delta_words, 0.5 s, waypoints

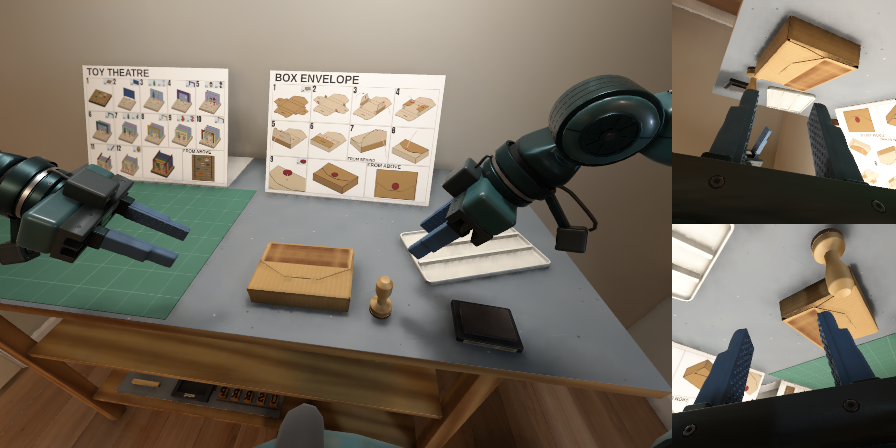R 127 247 288, -47 85 26, -48 0 -87, 52. L -216 237 261, 76 65 10, -13 -1 99, 40. Base. Head -6 38. Camera 374, 0 62 79, 100 0 0

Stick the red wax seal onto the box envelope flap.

R right 0 L right 0 B502492517
